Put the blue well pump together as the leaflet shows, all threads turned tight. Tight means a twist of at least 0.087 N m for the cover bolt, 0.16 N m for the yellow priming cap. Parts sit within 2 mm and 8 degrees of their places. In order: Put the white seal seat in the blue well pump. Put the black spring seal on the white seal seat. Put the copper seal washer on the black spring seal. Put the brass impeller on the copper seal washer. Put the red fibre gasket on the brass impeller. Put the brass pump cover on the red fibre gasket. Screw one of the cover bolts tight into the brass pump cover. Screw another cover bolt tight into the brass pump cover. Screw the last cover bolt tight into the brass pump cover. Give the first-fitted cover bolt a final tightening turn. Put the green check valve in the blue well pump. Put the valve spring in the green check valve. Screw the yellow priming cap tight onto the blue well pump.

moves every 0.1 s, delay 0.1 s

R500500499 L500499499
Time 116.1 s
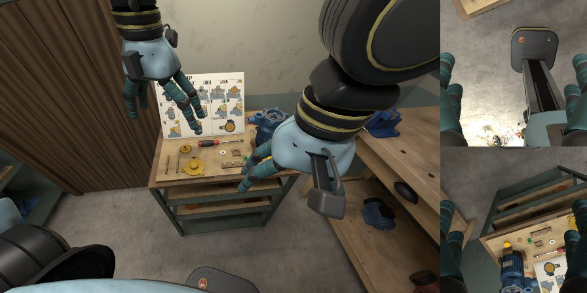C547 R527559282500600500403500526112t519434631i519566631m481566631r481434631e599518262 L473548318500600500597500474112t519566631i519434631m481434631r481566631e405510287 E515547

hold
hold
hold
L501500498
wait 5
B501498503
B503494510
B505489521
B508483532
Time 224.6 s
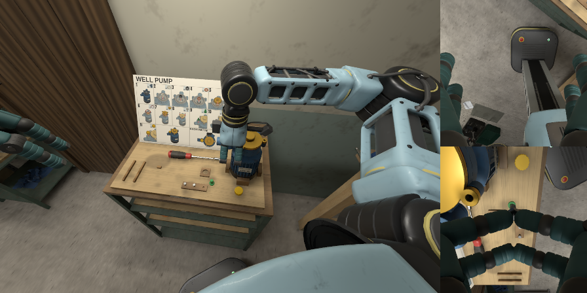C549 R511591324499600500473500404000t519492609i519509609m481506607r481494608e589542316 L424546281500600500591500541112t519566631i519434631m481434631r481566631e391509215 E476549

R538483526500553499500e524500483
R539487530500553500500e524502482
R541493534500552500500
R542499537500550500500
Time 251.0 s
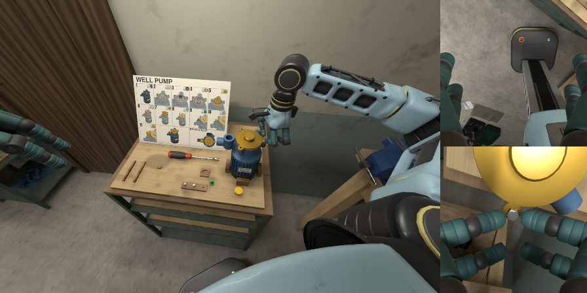C549 R541595342500600500463500593012t519486609i519514609m481514609r481486609e606549302 L424546281500600500591500541112t519566631i519434631m481434631r481566631e391509215 E476549

R492500507500427500500e491497509
R490499505501427500500e492497509
R489499504501431500500e491495509
R492499501500449500500e495498506
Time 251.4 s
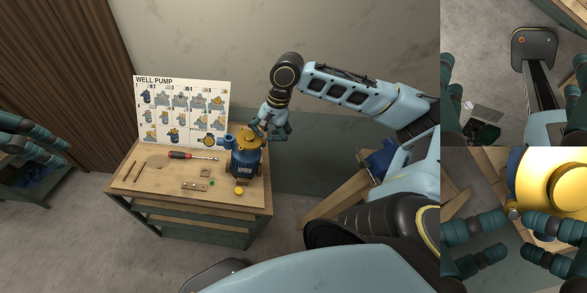C549 R539595344500600500412500548012t519486609i519514609m481514609r481486609e604549304 L424546281500600500591500541112t519566631i519434631m481434631r481566631e391509215 E476549

hold
hold
hold
hold
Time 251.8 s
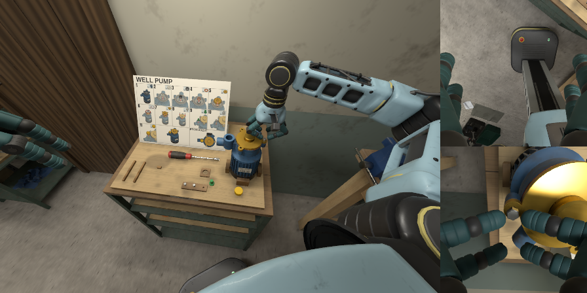C549 R537596345500600500400500506012t519486609i519514609m481514609r481486609e602548306 L424546281500600500591500541112t519566631i519434631m481434631r481566631e391509214 E476549

hold
R499500499500497500500t500505500i500495500m500495500r500504500
R499500500500495500500
Rt500505500i500495500m500495500r500505500
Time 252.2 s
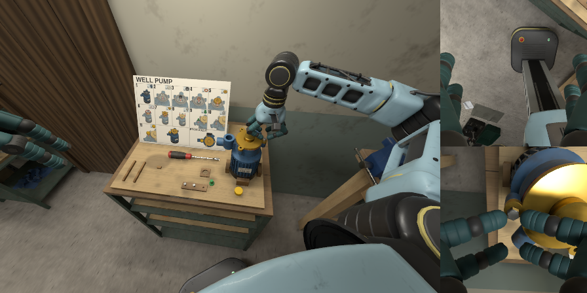C549 R537596345500600500400500504005t519490609i519511609m481511609r481488609e602549306 L424546281500600500591500541112t519566631i519434631m481434631r481566631e391510215 E476549

R500499499501501500500t500505500i500495500m500495500r500505500
R503499498501521500500t500499500i500495500m500495500r500504500
R507499497501543500500i500501500m500496500r500505500
R509500496500561500500t500502498i500498498m500499499r500501499
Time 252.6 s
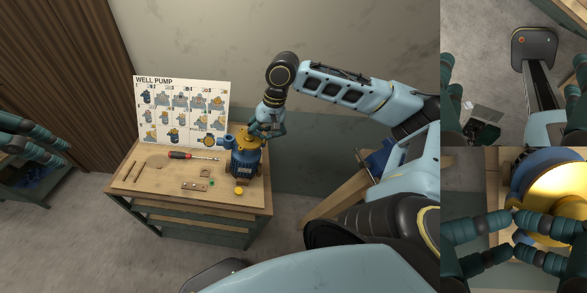C549 R538595345500600500402500519001t519490609i519508609m481506609r481493609e603549305 L424546281500600500591500541112t519566631i519434631m481434631r481566631e391510215 E476549

R511500494500569500500t500505498i500497497m500498497r500502497
R510500492500572500500r500502497
R508500490500573500500i500495497m500497497r500503497
R505500489500574500500t500504497i500494496
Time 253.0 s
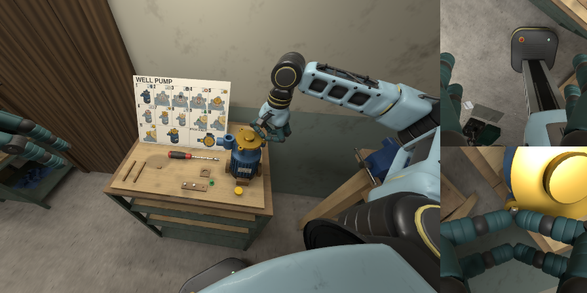C549 R541595343500600500441500581001t519491609i519509609m481506608r481493608e605550303 L424546281500600500591500541112t519566631i519434631m481434631r481566631e391510215 E476549

R503501488500574500500i500493495m500496497r500504497
R501501487500574500500
R499501487500574500500t500506497i500492495m500495497r500505497
R496500487500574500500
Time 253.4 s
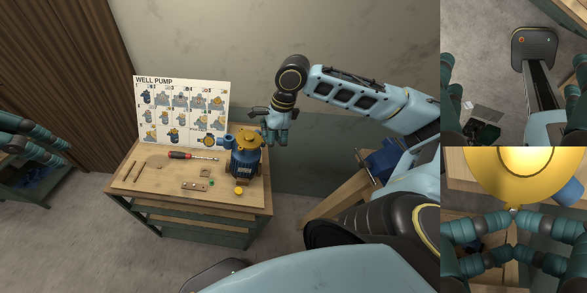C549 R542595340500600500507500600001t519491609i519509609m481506607r481494607e606550301 L424546281500600500591500541112t519566631i519434631m481434631r481566631e391510215 E476549

R494500488500574500500t500506496i500491494m500494496r500506496e500497500 Le500500499
R492501490500574500500
R490501492500574500500t500507495i500490492m500494495r500506495
R489501493499574500500
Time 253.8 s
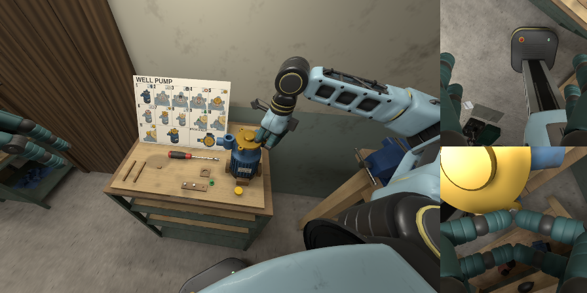C549 R540595337500600501582500557001t519492609i519509609m481505607r481494607e607549301 L424546281500600500591500541112t519566631i519434631m481434631r481566631e391509215 E476549

R489501496499570500500
R491500497499552500500
hold
R498501499500513500500
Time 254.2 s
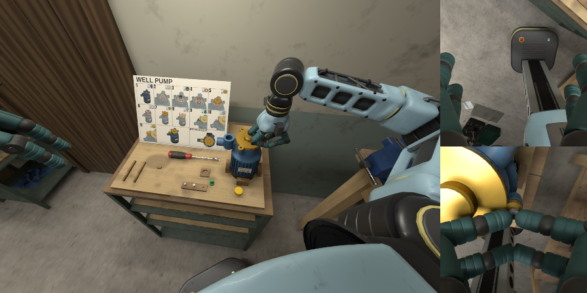C549 R537595336500600500600500498001t519492609i519509609m481505607r481494607e605549302 L424546281500600500591500541112t519566631i519434631m481434631r481566631e391509215 E476549

hold
hold
hold
R500500499500499500500t500505497i500492495m500495497r500505497
R501500499500494500500t500502499i500497498m500498499r500502499
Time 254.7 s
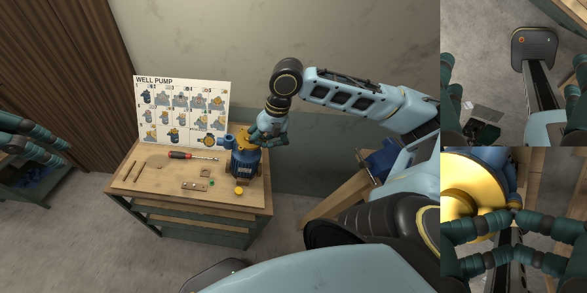C549 R537595336500600500600500494001t519492609i519509609m481505607r481494607e605549302 L424546281500600500591500541112t519566631i519434631m481434631r481566631e391509215 E476549

R504501499500476500500t500499500i500501500m500501500r500499500
R507501500500456500500t500496500i500504500m500503500r500497500
R509500502500440500500t500494500i500506500m500505499r500495499
R510500504500432500500
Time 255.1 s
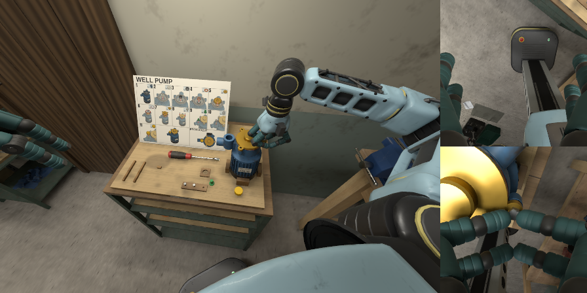C549 R538596336500600500595500530008t519488609i519512609m481508608r481491607e606550301 L424546281500600500591500541112t519566631i519434631m481434631r481566631e391509214 E476549

R510499506500429500500i500502500m500504500r500496500
R509499507500428500500m500504501r500497501
R507499508500427500500m500503502r500498502e500498499
R504499509500427500500e498498501
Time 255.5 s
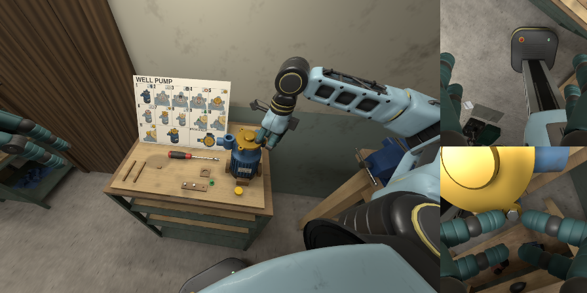C549 R541596338500600500548500588012t519486609i519514609m481513608r481487608e607550300 L424546281500600500591500541112t519566631i519434631m481434631r481566631e391509214 E476549

R502500510500427500500r500499501e497497503
R500500511501428500500e495498506
R498499511501428500500e494499507
R496499510501428500500e492497508
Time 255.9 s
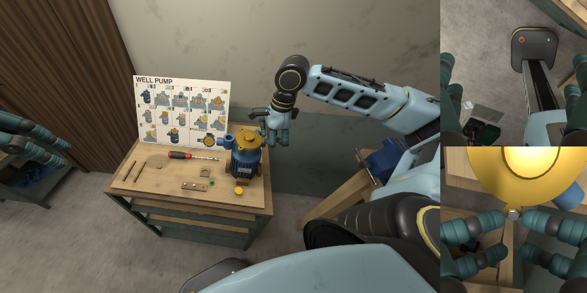C549 R542596342500600500472500596012t519486609i519514609m481514609r481486609e606549301 L424546281500600500591500541112t519566631i519434631m481434631r481566631e391509214 E476549

R493499508500427500500
R491499507500427500500
R490499505500427500500
R490500503500431500500
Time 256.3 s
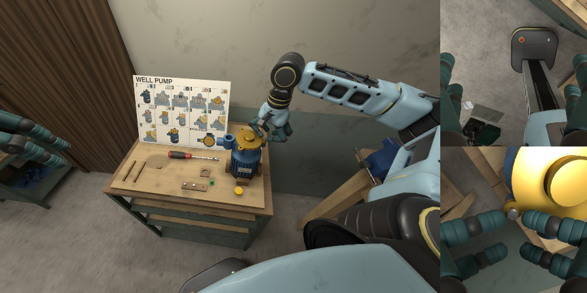C549 R539596344500600500412500548012t519486609i519514609m481514609r481486609e604549304 L424546281500600500591500541112t519566631i519434631m481434631r481566631e391509214 E476549

R492500501500449500500
hold
hold
hold
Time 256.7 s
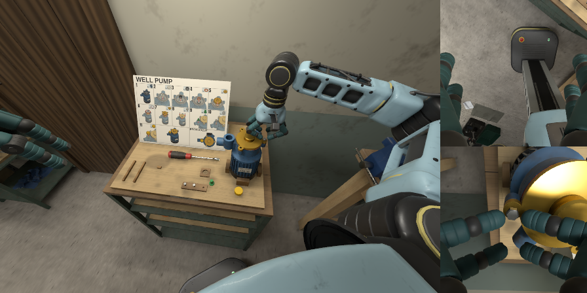C549 R537596345500600500400500507012t519486609i519514609m481514609r481486609e602549306 L424546281500600500591500541112t519566631i519434631m481434631r481566631e391509214 E476549

hold
hold
R497499499501483500500t500505500i500495500m500495500r500505500
R495499499501469500500
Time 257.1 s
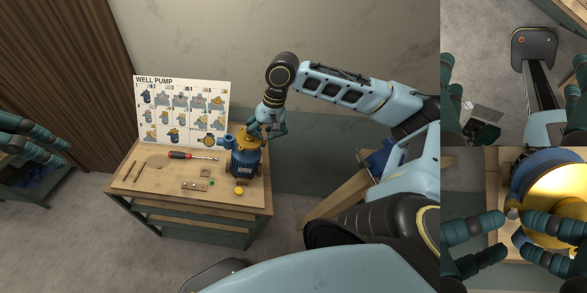C549 R537596345500600500400500503010t519487609i519513609m481513609r481487609e602549306 L424546281500600500591500541112t519566631i519434631m481434631r481566631e391509214 E476549

R495499499500469500500t500505500i500495500m500495500
R497499499500483500500t500505500i500495500m500495500r500505500
R502499499500514500500t500500499i500495500m500495500r500505500
R507500499500544500500t500501500i500499500m500498500r500502501
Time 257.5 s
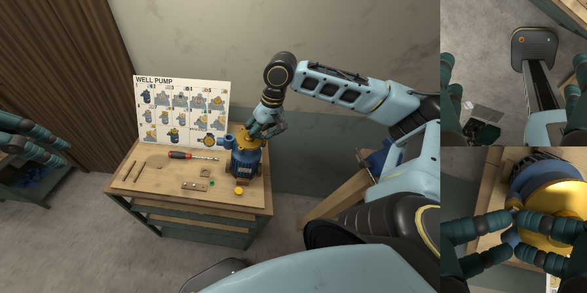C549 R536595345500600500402500481001t519491610i519508610m481507609r481493609e602549306 L424546281500600500591500541112t519566631i519434631m481434631r481566631e391509214 E476549

R511500498500565500500t500503498i500497497m500497497r500502498
R513500496500575500500t500504498i500497497r500502497e507499491
R512500493500579500500e509499490
R510500490500580500500i500496497e509500490
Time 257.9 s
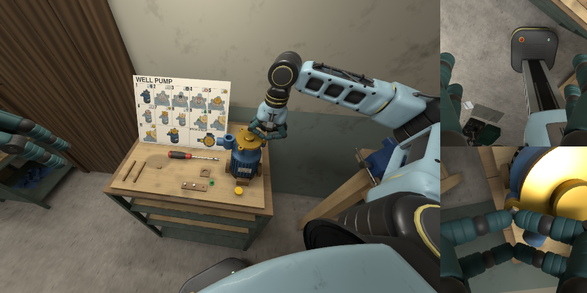C549 R540595344500600500415500552000t519492609i519508609m481506608r481493608e604549304 L424546281500600500591500541112t519566631i519434631m481434631r481566631e391509214 E476549

R508500489500580500500t500504497i500495496m500497497r500503497e508500490
R505500487500580500500i500494496m500496497r500504497
R503500486500580500500
R500500486500580500500t500505497i500493495m500495497r500505497
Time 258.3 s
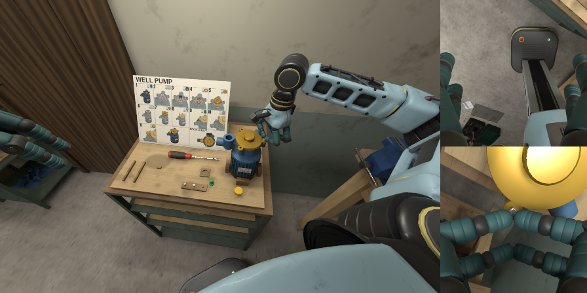C549 R542596341499600500484500599000t519492609i519508609m481506608r481494608e606549301 L424546281500600500591500541112t519566631i519434631m481434631r481566631e391509215 E476549

R497500486500580500500
R494500487500580499500t500506496i500492494m500494496r500506496
R492500489500580500500
R490500491500580500500t500506495i500491493m500493495r500507495
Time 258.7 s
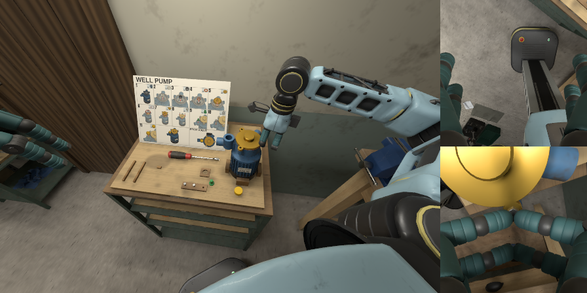C549 R541596337500600500564500577000t519492609i519508609m481505608r481494607e607550300 L424546281500600500591500541112t519566631i519434631m481434631r481566631e391509215 E476549

R488500493500580500500
R488500495499576500500e493497508
R491500497499556500500e495496505
R494500499500533500500
